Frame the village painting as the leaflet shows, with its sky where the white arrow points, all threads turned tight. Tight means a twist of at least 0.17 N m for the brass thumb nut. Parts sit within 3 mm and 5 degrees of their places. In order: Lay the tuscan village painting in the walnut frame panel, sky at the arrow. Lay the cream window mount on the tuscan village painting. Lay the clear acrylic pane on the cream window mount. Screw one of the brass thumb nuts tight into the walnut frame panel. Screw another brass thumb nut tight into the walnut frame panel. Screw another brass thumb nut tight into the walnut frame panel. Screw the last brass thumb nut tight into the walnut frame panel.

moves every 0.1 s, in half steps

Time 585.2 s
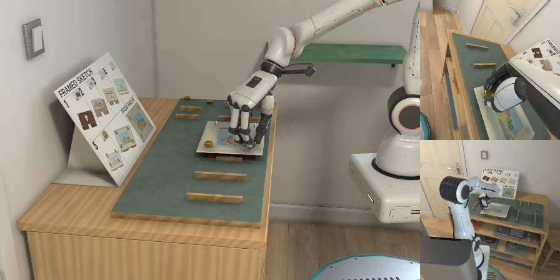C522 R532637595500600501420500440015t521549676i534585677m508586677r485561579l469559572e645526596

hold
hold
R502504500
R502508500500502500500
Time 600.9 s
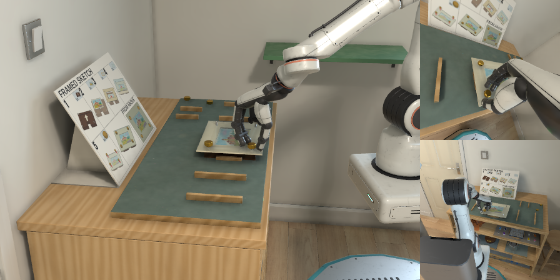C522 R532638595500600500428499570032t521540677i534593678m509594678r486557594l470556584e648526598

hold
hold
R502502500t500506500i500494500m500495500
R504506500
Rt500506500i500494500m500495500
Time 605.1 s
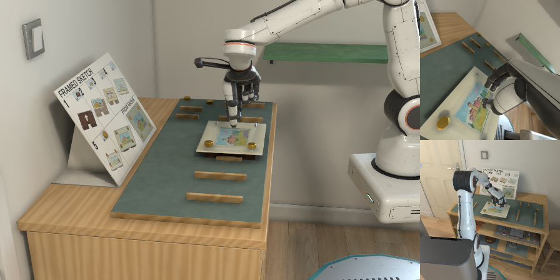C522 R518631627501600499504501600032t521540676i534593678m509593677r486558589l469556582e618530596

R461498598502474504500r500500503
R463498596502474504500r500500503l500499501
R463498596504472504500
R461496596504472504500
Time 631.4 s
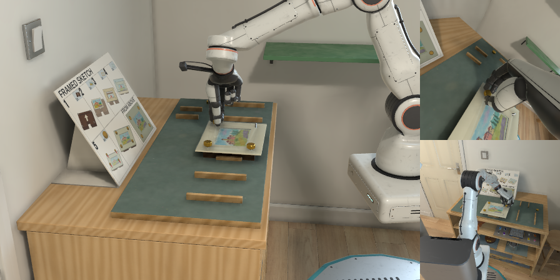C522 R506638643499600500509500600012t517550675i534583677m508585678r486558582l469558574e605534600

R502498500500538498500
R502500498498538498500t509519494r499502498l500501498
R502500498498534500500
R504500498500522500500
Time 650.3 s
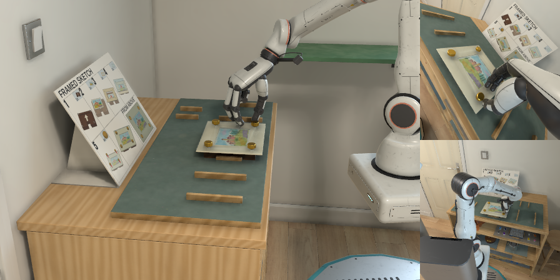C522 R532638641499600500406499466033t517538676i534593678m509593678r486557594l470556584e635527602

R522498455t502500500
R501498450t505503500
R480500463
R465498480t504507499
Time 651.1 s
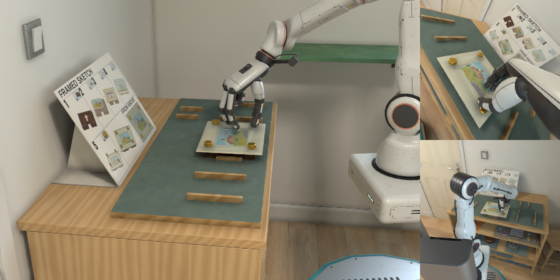C522 R527638634501600499406500466035t535537677i534593678m509593678r486557594l470556584e633527603

R513500549t483506499
R528500538t477502500
R535498518t469497501
R536500498t466489502
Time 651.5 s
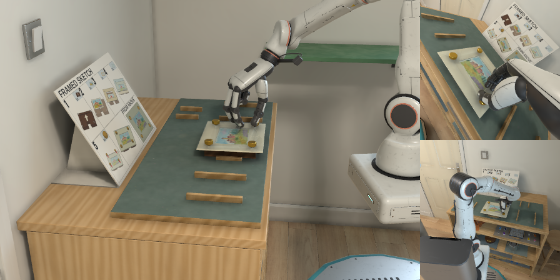C522 R531638638500600498405499468015t541557672i534593678m509593678r486557594l470556584e635527602

R536502500t466481503
R533504512t470475504
R521504517t470469505
R509506519t470469503
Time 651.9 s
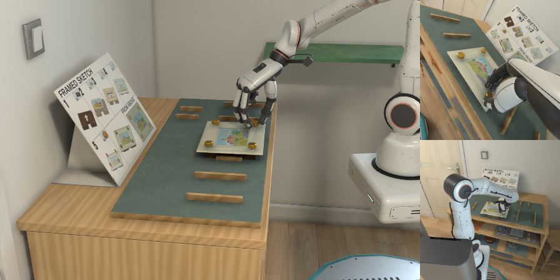C522 R537638638499600501406499466033t511539676i534593678m509593678r486557594l470556584e640526598

Rt498493501
Rt515505501
Rt519510501
R502494500t512508500
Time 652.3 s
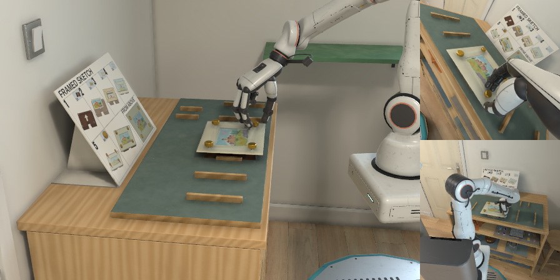C522 R537638639499600500406499466039t511533677i534593678m509593678r486557594l470556584e639526599

R502486500t507507499m500499499r500500499
R500480500t503508499i500498500m500497499r500500497l500500498
R500480500t502510498i499496499m500495498r500500496l500500496
R500486502t501498500i500501500m500501500r500500501l500500501
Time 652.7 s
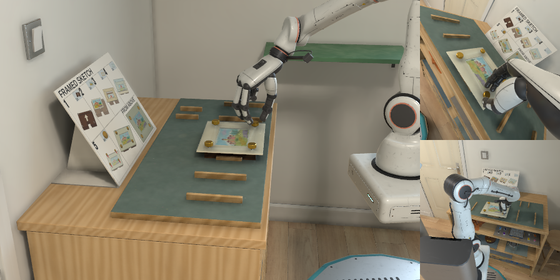C522 R537635639499600500406500466028t521543676i534592678m509591677r486557592l470556583e641526598

R498494502t500495501i500502500m500503501
R498506502
R500516500
R502518500
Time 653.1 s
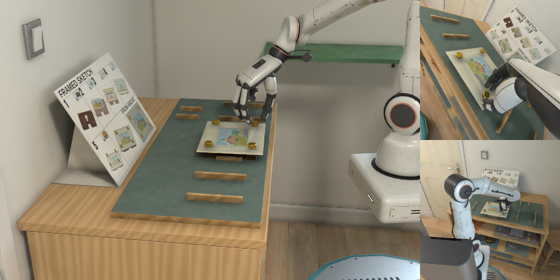C522 R537636639500600500406500465032t521540676i533593678m509593678r486557594l470556585e640526599

R502516500
hold
R500502500
hold
hold
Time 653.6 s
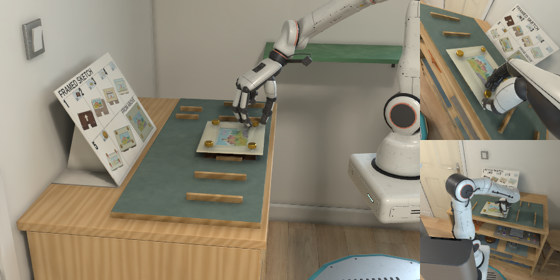C522 R537638639500600500406500466032t521540676i533593678m509593678r486557594l470556585e639526599

hold
R502500500t500505500i500497500m500495500
R504502502
Ri500497500
Rt500504500i500497500m500495500
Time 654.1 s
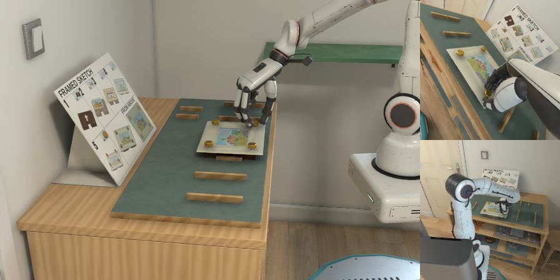C522 R537638639500600500406500466025t521544676i533590678m509589678r486557594l470556585e639526599

Rt500504500i500497500m499500500
R500502500500502500500t500504500i500497500m500501500
R502502500500516500500t500504500i500497500
R502502498500530500500t500505500i500497501
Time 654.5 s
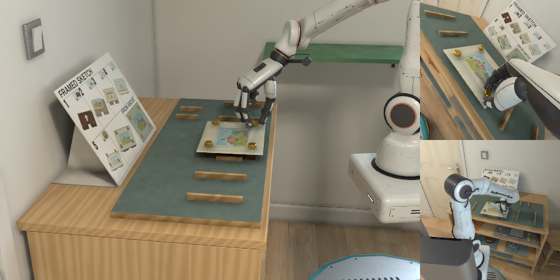C522 R537638640500600500404500470020t521547677i533587678m509589678r486557594l470556585e640526598

R502502498500536502500i500501500
R500502498500538502500t501502500m500499500
R500502498500538500500t502510497i499495498m500494498r500500498l500500498
R500502496500538500500t504521493i498487497m499489496r500500496l501500496
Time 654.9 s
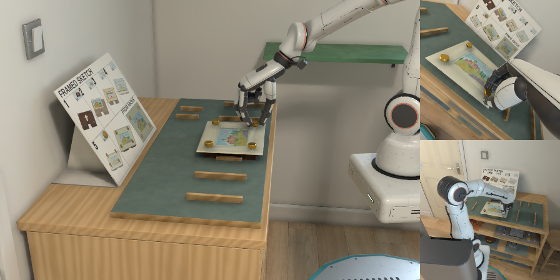C522 R538638639500600499400500502016t520550676i534587678m509588678r486557593l470556584e646526594

R502502496502538502500t505530488i498483495m499486494r500500496
R502502498502536500500r500500496l501501496
R500502498502534500500i497484494m499487494r500500496l501501496
R500502498500530500500r500500496
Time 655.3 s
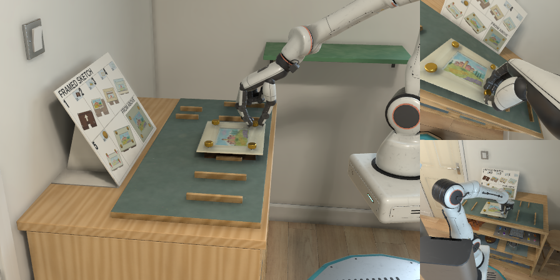C522 R538638639499600500404500528012t518552676i534585678m508587677r486557587l470557578e651527591

R500502498500530500500r500501496l500501497
R500500498502528500500t507528490r499501496l500501497
R500500500502528500500
R500502500500528498500t508528490r499501496l500501497
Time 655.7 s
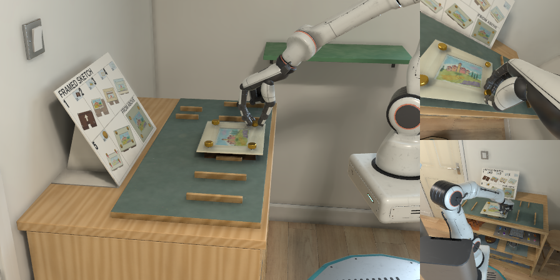C522 R538638639499600499411499546012t518552676i534585678m508586677r486558584l470558575e654527591

R500502500500530498500
R500502500502532498500
R500502500502536498500t509528489r500502498l500501499
R500502500500538500500
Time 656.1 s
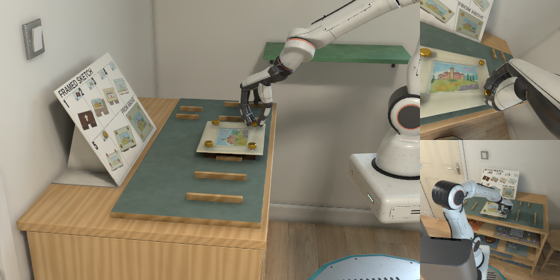C522 R537638639499600500427500569012t518552676i534585678m508586677r486559580l469559573e654527593

R502500500500538500500
R502500500502538498500
R500500500502538498500
R500500502500538498500
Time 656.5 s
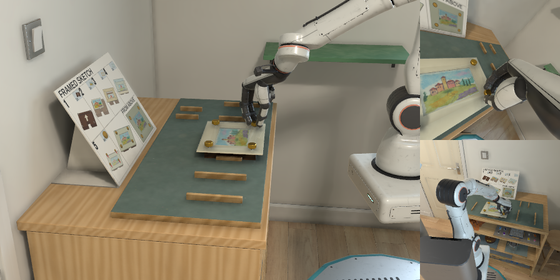C522 R537638638499600500450499586012t518552676i535585678m508586677r486560580l469559573e650527595

R500500502500538498500
R502502502500538498500t509528489i496483494r500501499
R502502502500538498500
R502502502500532498500
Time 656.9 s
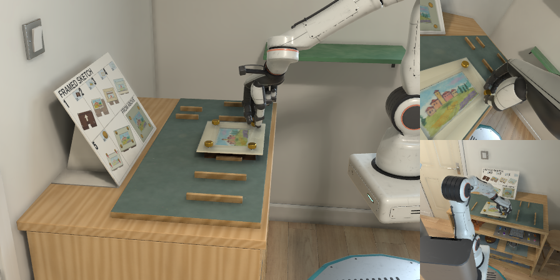C522 R537638638499600501476499597012t519552676i535585678m508585677r486561579l469559573e643526597

hold
R504502502498506498500
hold
R504502502
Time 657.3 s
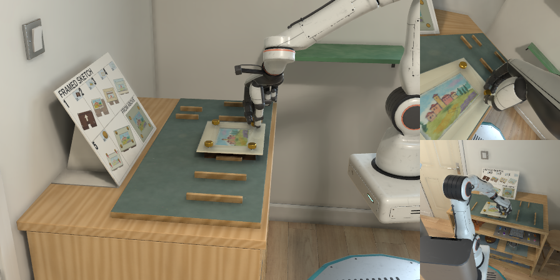C522 R537638638499600500480499598012t519552676i535585678m508585677r486561579l469559573e640526597

R504502502500506500500
R504502502500522500500
R502502502498534498500
R502502502498538498500t509528489m501489496
